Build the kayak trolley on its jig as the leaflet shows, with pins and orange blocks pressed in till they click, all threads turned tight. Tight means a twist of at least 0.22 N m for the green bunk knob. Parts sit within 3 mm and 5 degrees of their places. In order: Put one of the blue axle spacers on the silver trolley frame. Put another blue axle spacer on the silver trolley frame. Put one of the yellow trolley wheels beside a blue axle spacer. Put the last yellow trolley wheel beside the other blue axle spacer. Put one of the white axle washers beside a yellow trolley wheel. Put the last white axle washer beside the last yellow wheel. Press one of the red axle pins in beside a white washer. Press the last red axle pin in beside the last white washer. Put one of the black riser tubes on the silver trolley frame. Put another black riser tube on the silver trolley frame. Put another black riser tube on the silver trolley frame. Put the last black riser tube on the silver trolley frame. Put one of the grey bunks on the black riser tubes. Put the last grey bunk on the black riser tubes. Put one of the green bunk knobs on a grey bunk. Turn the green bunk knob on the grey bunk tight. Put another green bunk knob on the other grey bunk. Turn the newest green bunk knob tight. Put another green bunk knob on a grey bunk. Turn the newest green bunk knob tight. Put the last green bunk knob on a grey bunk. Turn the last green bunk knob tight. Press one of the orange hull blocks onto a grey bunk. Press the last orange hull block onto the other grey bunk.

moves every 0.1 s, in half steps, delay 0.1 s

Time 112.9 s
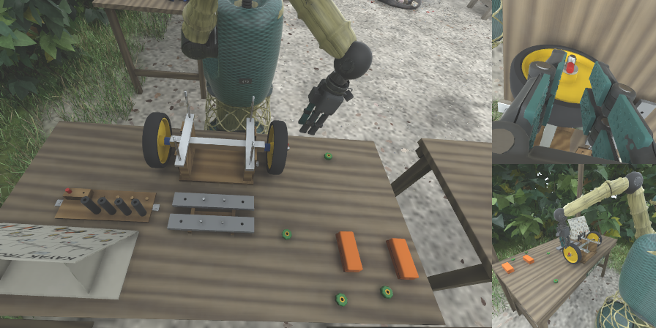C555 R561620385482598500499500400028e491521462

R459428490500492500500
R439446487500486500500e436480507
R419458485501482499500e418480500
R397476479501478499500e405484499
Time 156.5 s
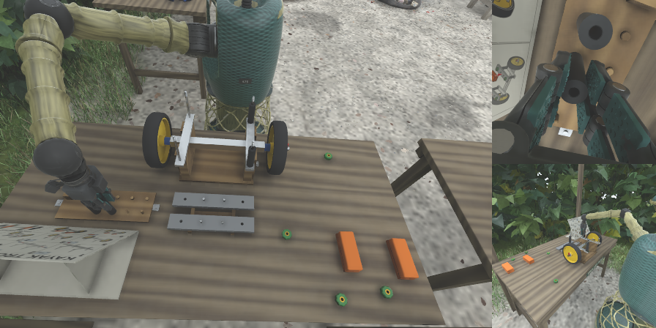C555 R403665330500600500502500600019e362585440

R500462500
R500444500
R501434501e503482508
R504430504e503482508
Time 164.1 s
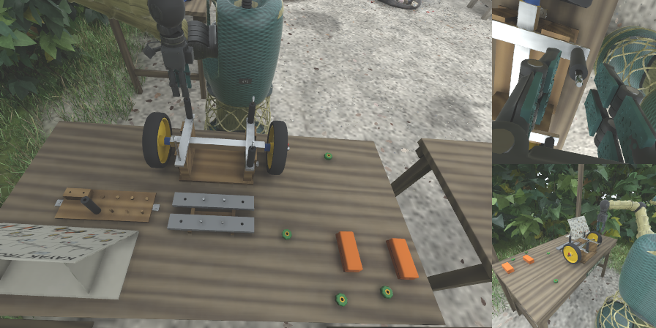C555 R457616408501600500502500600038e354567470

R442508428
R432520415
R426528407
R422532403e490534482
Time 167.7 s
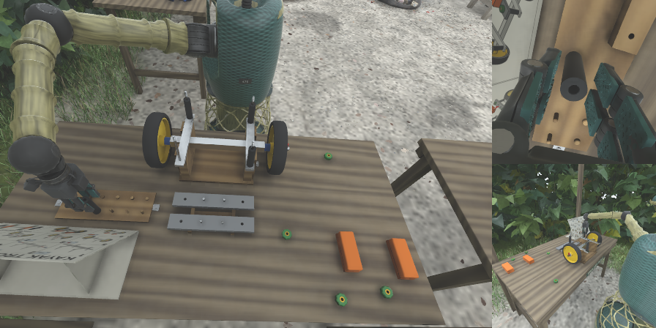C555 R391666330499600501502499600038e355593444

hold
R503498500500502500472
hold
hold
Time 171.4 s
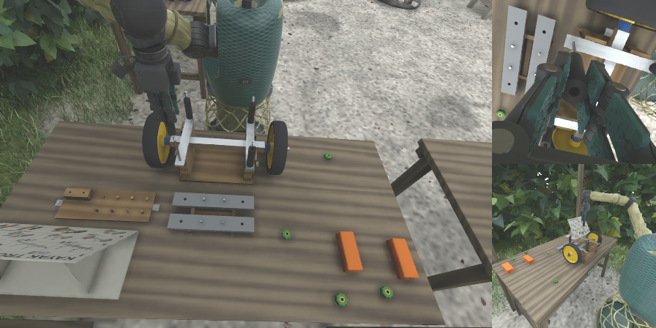C555 R459600362499600500502500600019e377555449

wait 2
R500500500
R500504500
R503510500
R503512500503502500500
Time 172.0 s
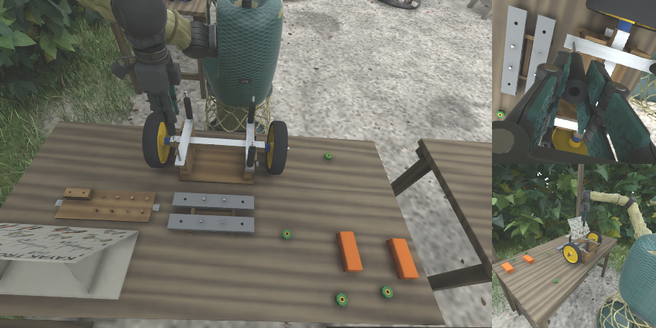C555 R459601362499600500502500600019e376556449

R503514500
R503516500
R501520501
R500524500
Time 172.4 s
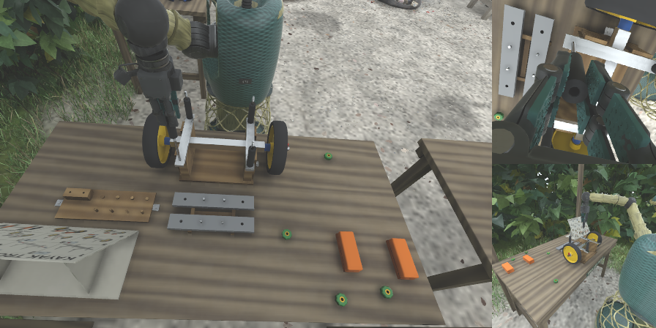C555 R459604362499600501503499600019e376556448

R500536500e490518493
R500546500
R500552500
R501552501
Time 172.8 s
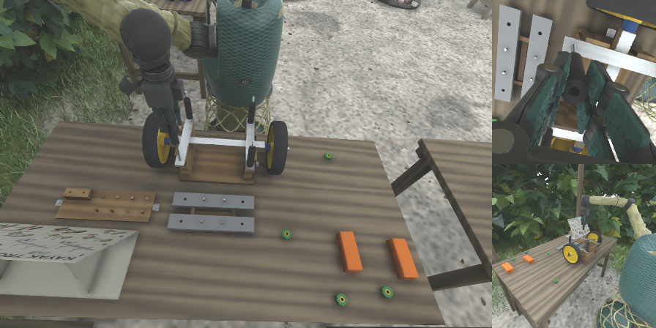C555 R459613362499600501503499600019e374560446

R501554501
R501552501e490520490
R501550501
R500548500
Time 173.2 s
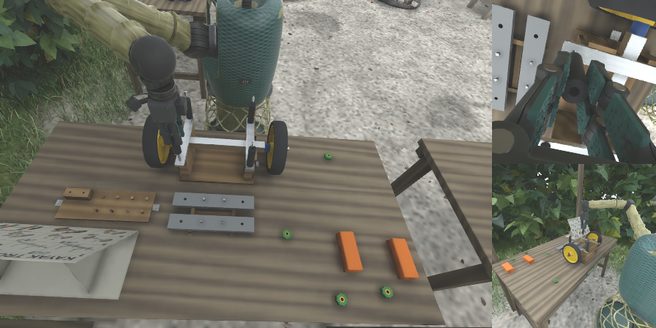C555 R459626362499600501503499600019e373564445

R501538501
R501526501
R500514500
R500508500
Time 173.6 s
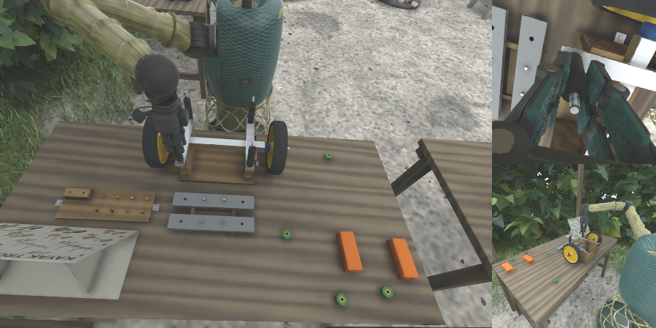C555 R459633362499600501503499600019e372565444

R503504500
R503502500
hold
hold
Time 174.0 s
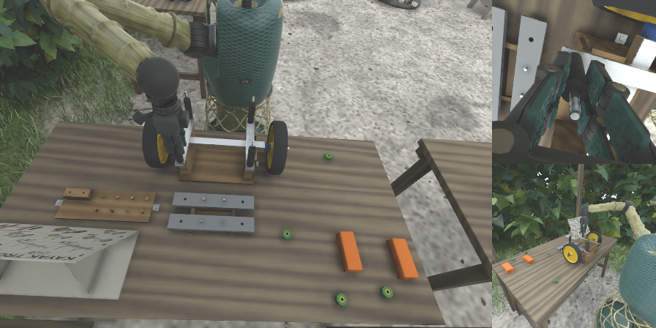C555 R459633362499600501503499600019e372565443

R500500500
hold
hold
hold
R503500500500500500519
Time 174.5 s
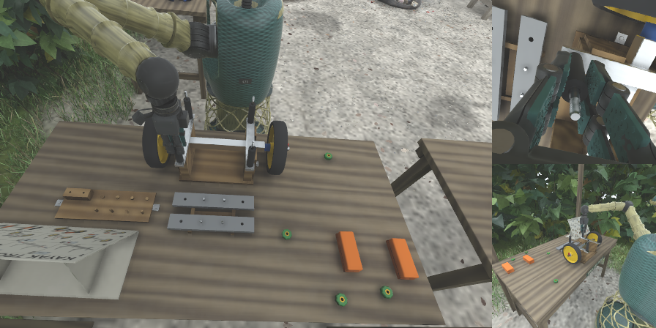C555 R459633362499600501503499600019e372565444

hold
hold
hold
hold
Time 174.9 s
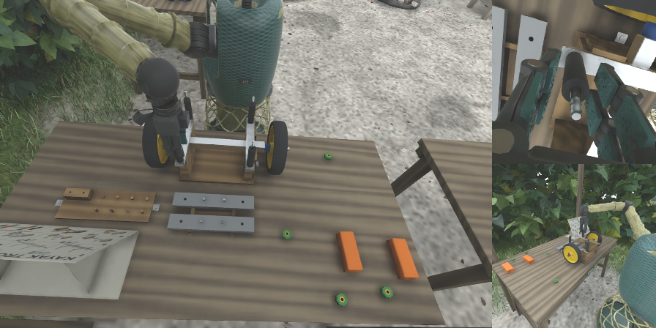C555 R459633362499600501503499600038e372565443

hold
R500492500
R499482501
R500466503
R501452501
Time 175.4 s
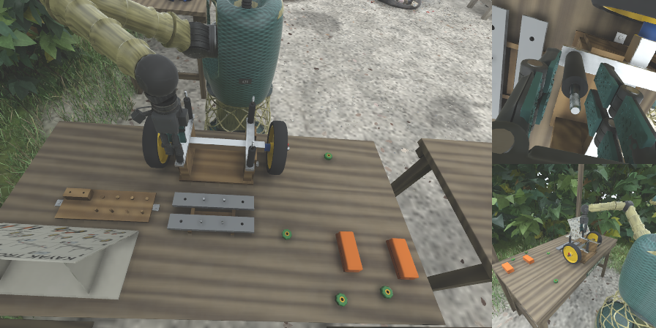C555 R459629362499600501503499600038e372564444

R503442500500502500500
R504440499500508500526e510482507
R507454496500524500500e514482503
R513476490500540500500e523476500
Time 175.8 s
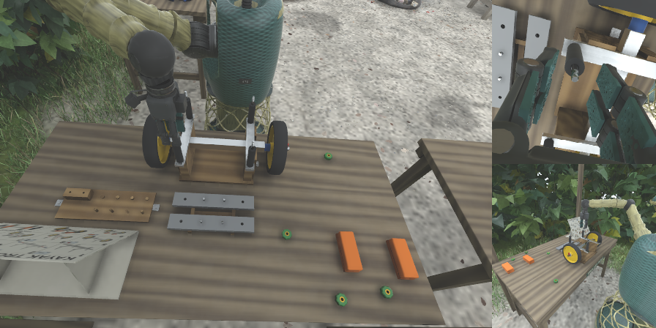C555 R460617361500600501515499599064e375560446

R520500486500560500500e530472496
R525518483501578501500e537472491
R530534479501590501500e545470489
R533544476499600501500e549468487
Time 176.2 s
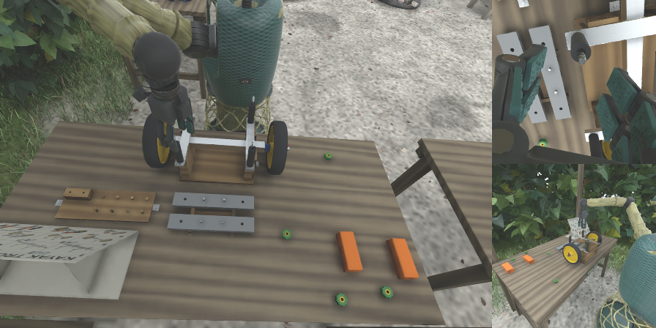C555 R465621358500600502562499578064e383553444

R534546475499604501500e554466486
R535544476500604500500e559466486
R535546476500604500500e562468486
R534546477499606501500e566468487
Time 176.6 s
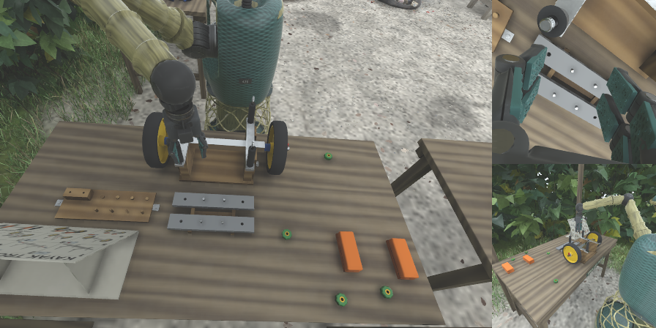C555 R473633351500600502600500501064e396546440

R533546476499606501500e572468487
R533546476499604499500e578470487
R534546475499604499500e582472486
R533546476499604501500e586474484
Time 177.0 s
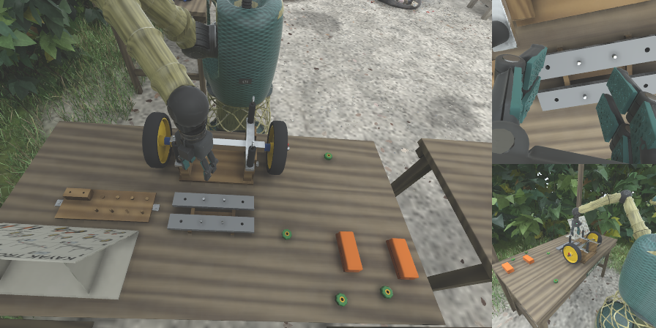C555 R479642347501600501577500437064e413540437

R533546479499598501500e586480484
R528546480500588500500e582486486
R523544483500574500500e572492487
R517542486499560501500e559498486
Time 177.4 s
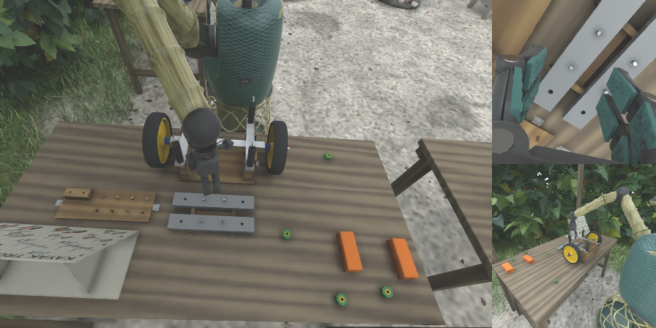C555 R485652342501600501521501402064e431537433

R514544491499542501500
R510542496499526499500
R503538497499514499500
R501532499
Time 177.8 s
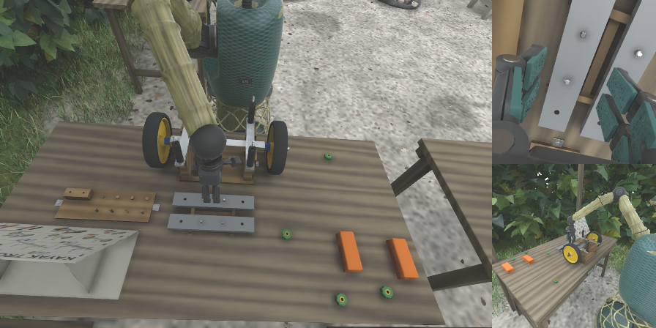C555 R487661340501600500498500400064e438538430

R501522501
R500514500
hold
R500500500
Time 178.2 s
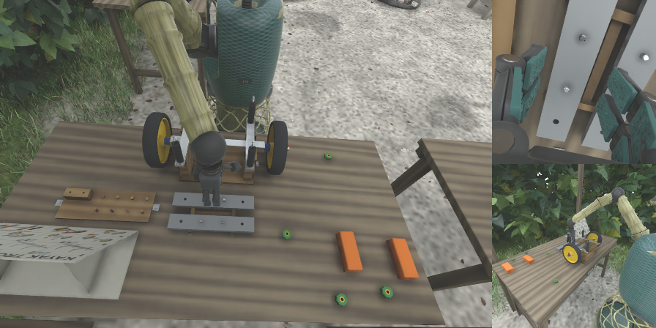C555 R487665340501600500498500400064e439539428

hold
hold
R500506500
R501514501
R501528501e501512487
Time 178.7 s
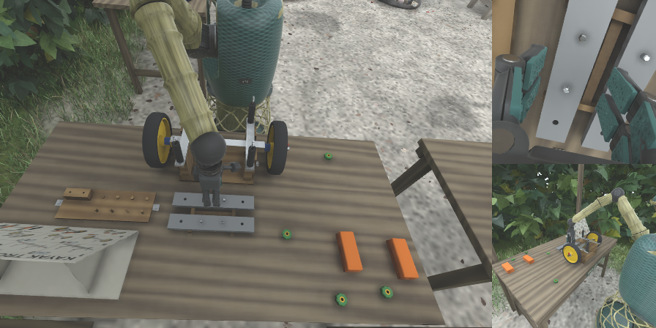C555 R487666340501600500498500400064e440540428

R501538501501500501500e504518482
R500544500e508518480
R500542500e508516483
R501532501e507512487
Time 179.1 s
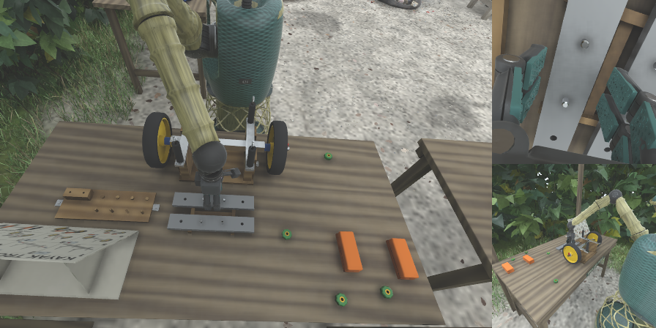C555 R487675340500600501498501400064e441543424

R501524501e506510489
R500516500e503506494
R500510500e501504496
R501504501e501502499
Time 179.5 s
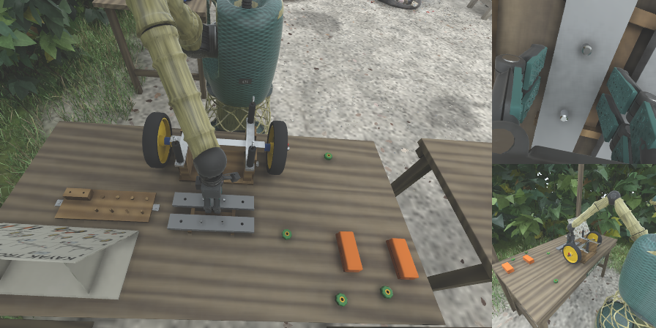C555 R487679340500600501498501400064e442545422

hold
R501500501499500501471
R500498500
hold
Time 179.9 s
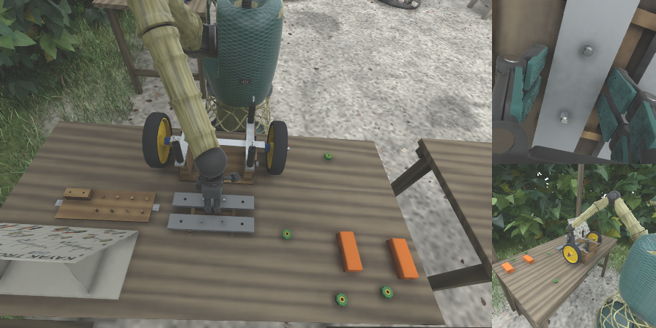C555 R487679341499600500498500400050e442545422

hold
hold
hold
R501492501
R500482500
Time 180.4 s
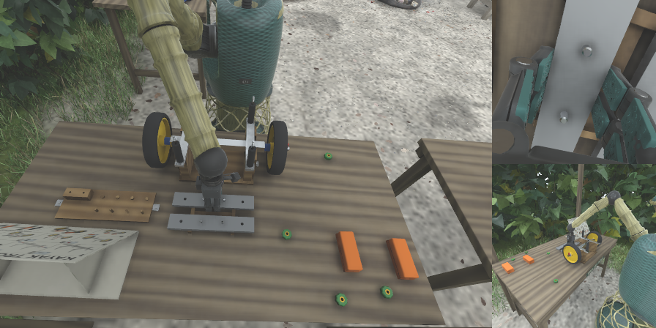C555 R487679341499600500498500400050e442545422

R500464500
R501448501e484482518
R501432501
R500418500
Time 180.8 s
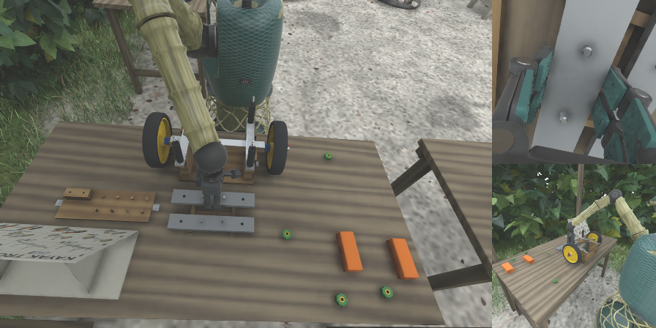C555 R487668341499600500498500400050e440540427

R500404500
R501392499e483468540
R500380500501500499500e479470541
R500372500e484468544
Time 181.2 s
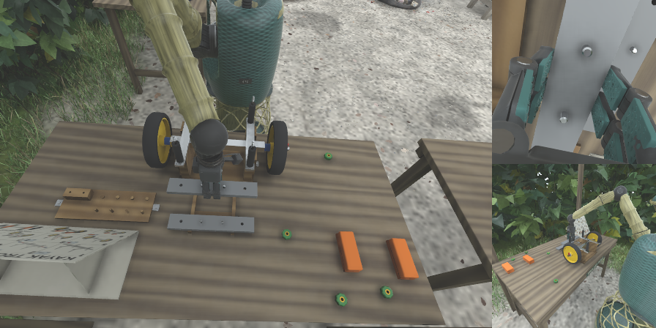C555 R487646340500600500498500400050e437533436

R504370504500496500500e489470542
R510376510500490500500e490472541
R516394524500478500500e486478537
R524414538500462500500
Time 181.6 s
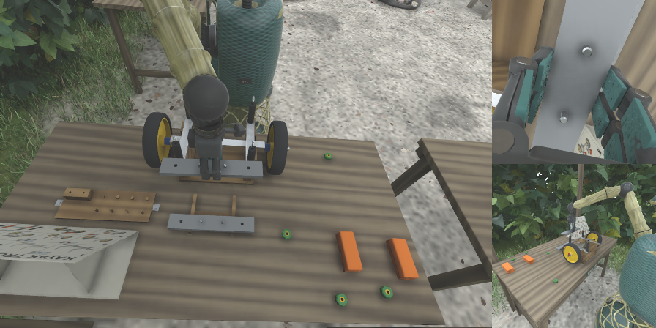C555 R488622342500600500504500400050e434527445

R537436557500444500500
R548456573501428499500e463490525
R557476590503412500500e456498518
R562490602501402501500e455504511
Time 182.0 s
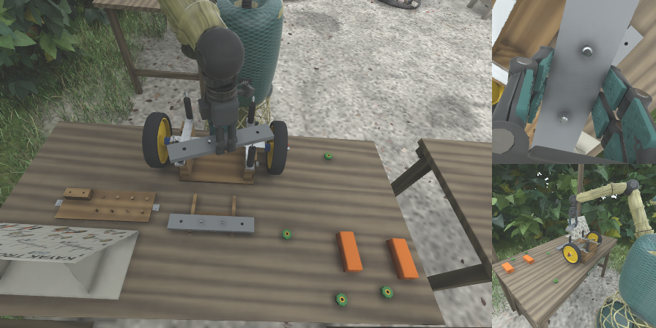C555 R497609355500600500549500413050e427524451

R565498602500402500500e459510504
R562500596501406499500e466512497
R551506582504420499500e475514489
R541510566503436500500e483514486
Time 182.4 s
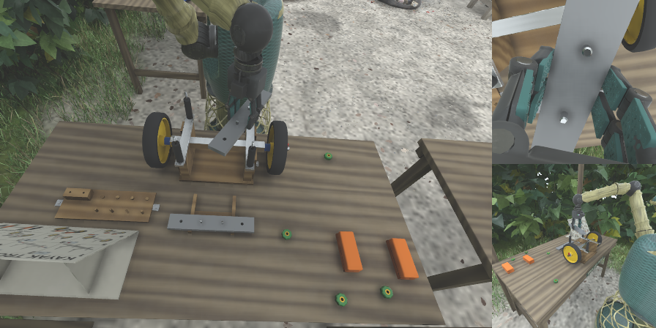C555 R511609376499600500594500467050e420526452

R531514548501454499500
R521518530501470499500
R510518516501486499500
R504518504
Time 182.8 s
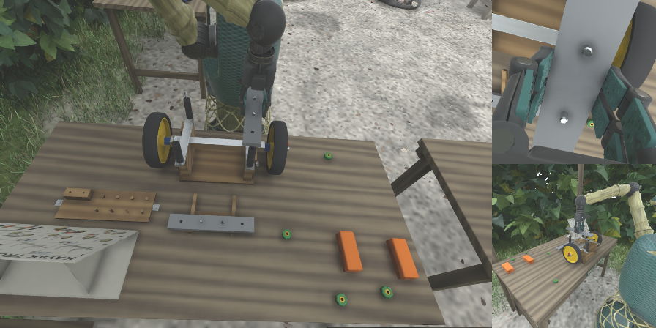C555 R517613386500600500600500498050e419528450

R501514501500500500500
R500508500
hold
hold
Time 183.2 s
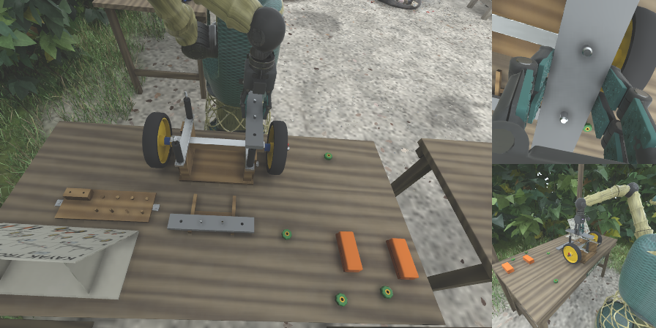C555 R517615386500600500600500498050e419528449

hold
R501500501
R501504501
R501508501
R500512500
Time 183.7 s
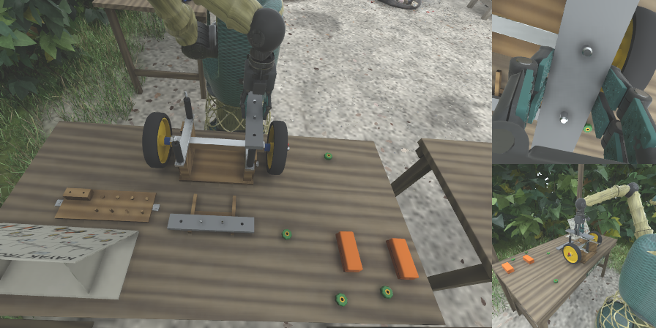C555 R517616386500600500600500498050e419529449

R500514500
R501514501499500499500
R501514501
R500514500500500497500e492508492
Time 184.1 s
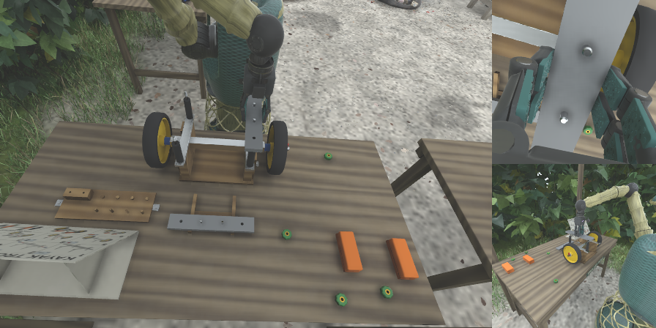C555 R517619386500600500600500498050e419529448

R499514499500500494500e484512490
R497512500499500493500e480512494
R499510501500500494500e484508496
R499512501
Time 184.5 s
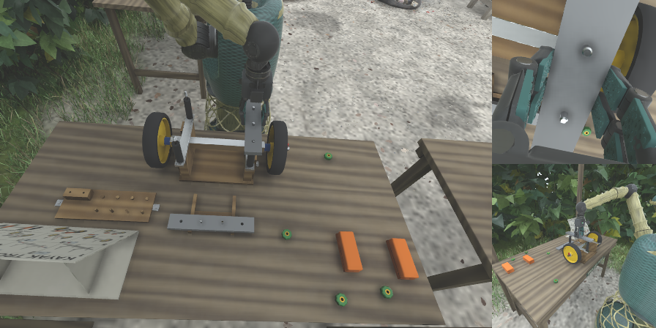C555 R517622386504600499600496498050e416531447

R500514500500500503500
R501514501500500506500
R503510500500500506500
R503508500500500506500
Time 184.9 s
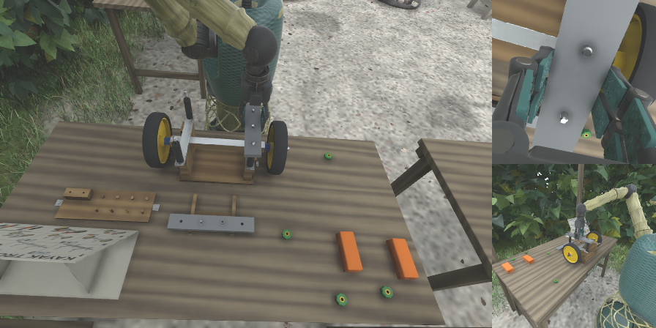C555 R517625386502600500600498498050e418531446

R500508500
hold
R501502501
hold
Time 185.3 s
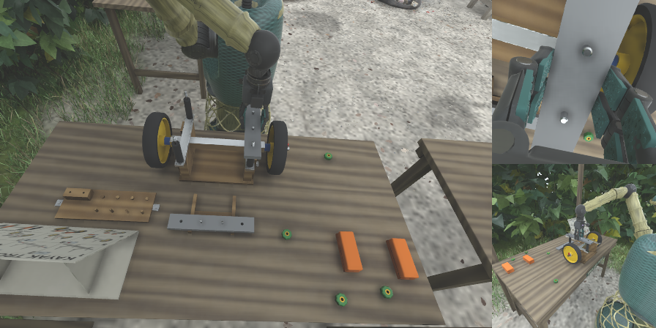C555 R517627386500600500600500498050e420530446

hold
R500502500
R500504500500500500514
hold
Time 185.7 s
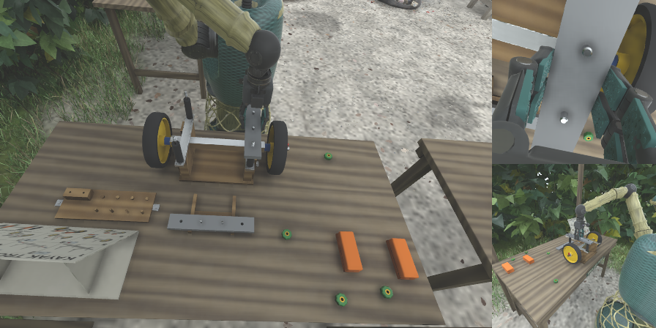C555 R517627386500600499600500498052e420530446

hold
hold
hold
hold
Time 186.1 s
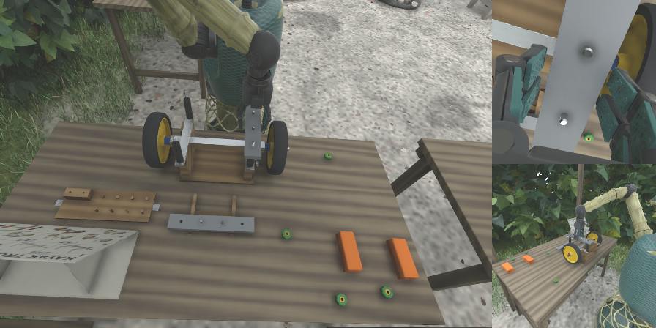C555 R517627386500600500600500498064e420530446

R500492500
R500484500
R501472501
R500464497500502500500e496496507
R494460486500510500500e496496507
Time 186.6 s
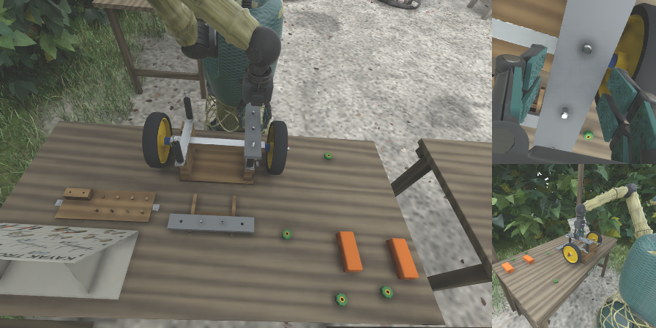C555 R517623386500600500600500498064e419529447

R487464470500520500500e501494507
R477474449500536500500e510494504
R469482426501550501500e518496499
R460494404501564501500e527500490
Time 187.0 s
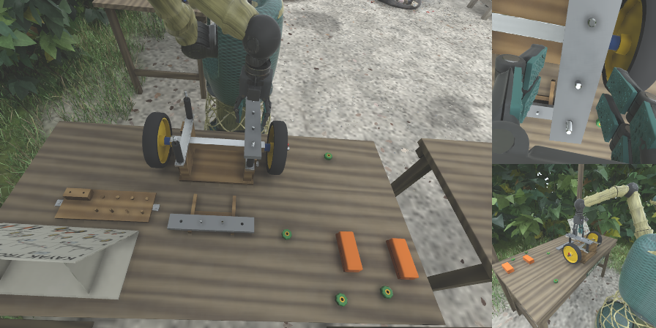C555 R512615375500600500596500472064e421528448

R453502388500576500500e533502482
R449510384500578500500e537506475
R450520388500576500500e541510470
R455536395499572501500e540518463
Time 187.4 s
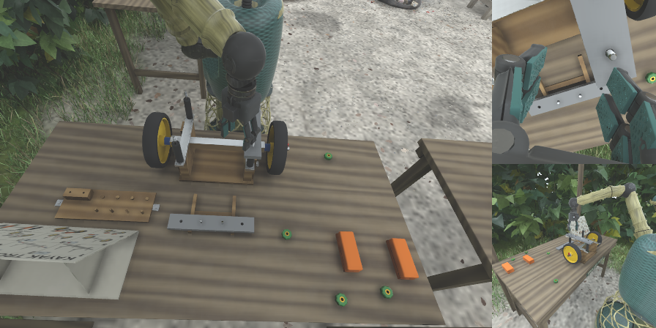C555 R501618351501600501565501424064e429530442

R459550405499564501500
R465568417497556500500
R469582426497550500500
R474594438499544501500e525538452
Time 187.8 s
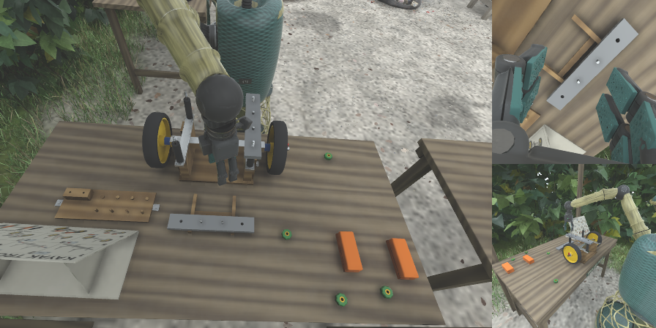C555 R492631332501600501527501404064e436536432

R477598446499536501500e520542452
R482592456497528500500e517538458
R484582467497524500500e516534465
R491570477499518501500e513530470
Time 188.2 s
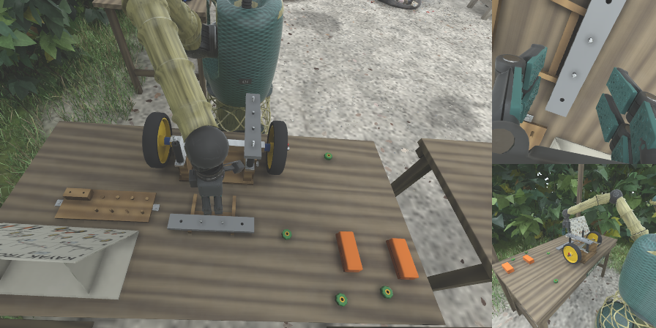C555 R487651322501600500503500400064e440545422

R494562486499510501500
R499548493
R499536499499502499500
R500524500
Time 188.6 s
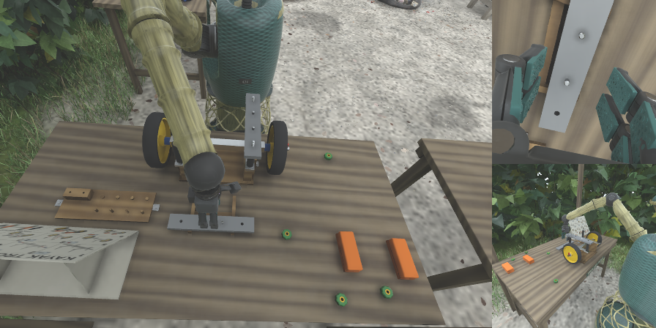C555 R487661320500600500498500400064e442550418

R500516500500500500500
hold
R501500501
hold
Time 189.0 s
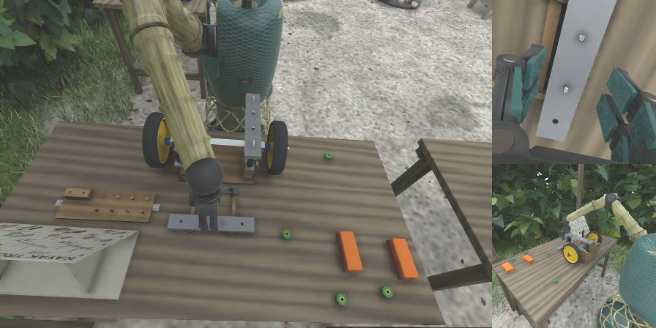C555 R487664320500600500498500400064e442550417

hold
R500504500
R500510500
R500520503
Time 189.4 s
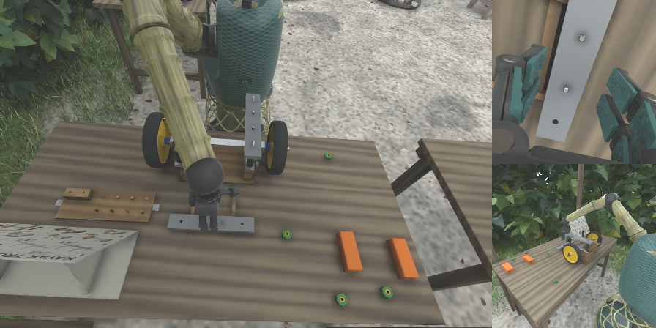C555 R487666320500600500498500400064e442551417

R500530503
R501536501499500501500
R500540500e503516486
R500536500e500518486
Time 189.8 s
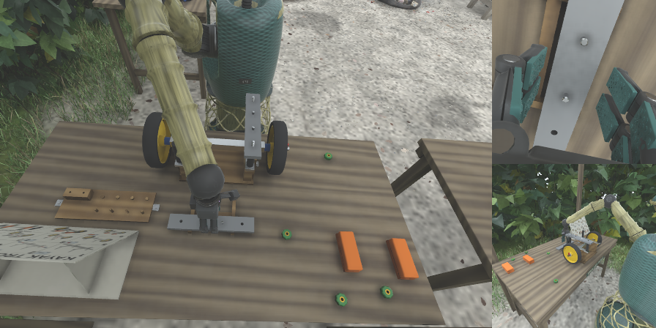C555 R487673320500600500498500400064e443553414

R499530501e501514490
R501522501e503510492
R501516501e503508492
R500512500e503506494
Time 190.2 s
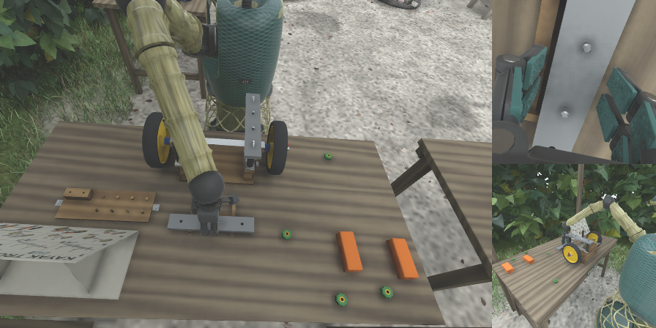C555 R486678321500600500498500400064e443556413

R500508500e501504496
Re500502497
hold
hold
R500500500500500500471
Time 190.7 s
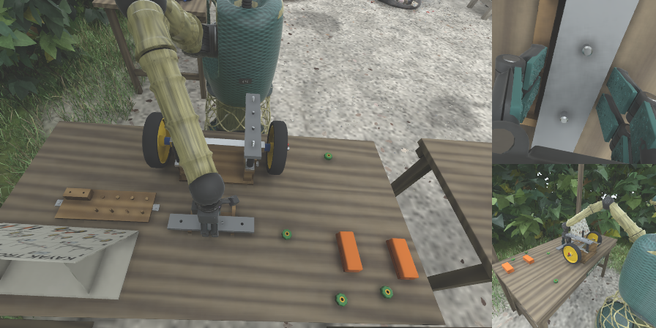C555 R486679320500600500498500400064e443556412

hold
hold
hold
hold
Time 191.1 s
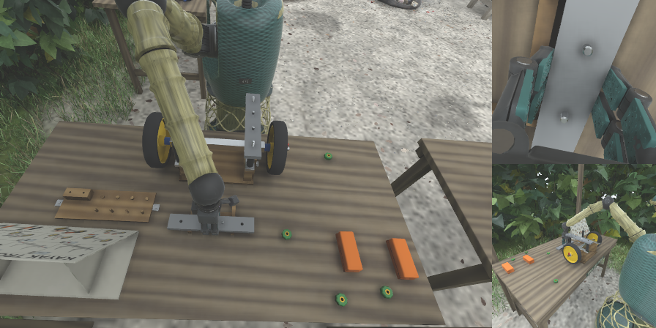C555 R486679320500600500498500400050e443556412

hold
R500492500
R501482501
R501464501
R500450503500498500500
R497436506500492500500e484476521
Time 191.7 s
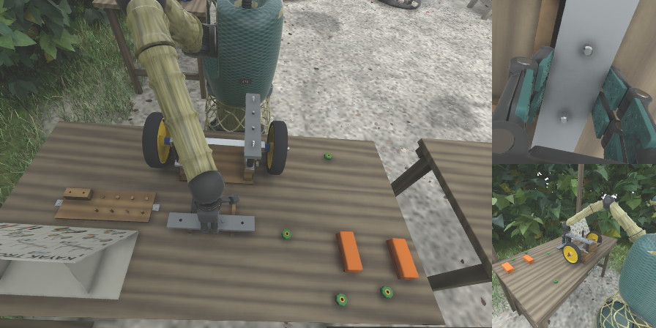C555 R486674321500600500498500400050e443553415

R492424511501484501500e473472527
R482414521500472500500e460466537
R475404531500462500500e446460545
R468394541501450499500e432462551
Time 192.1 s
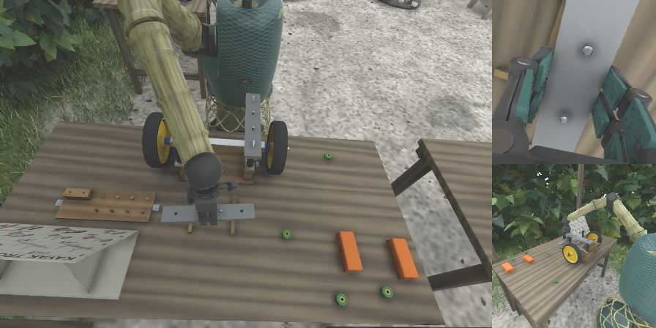C555 R483655325500600499519499402050e434545423

R462388544503442500500e425464555
R459386550503436500500e421472557
R458386551501434501500e421476559
R459392555500436500500e422482558
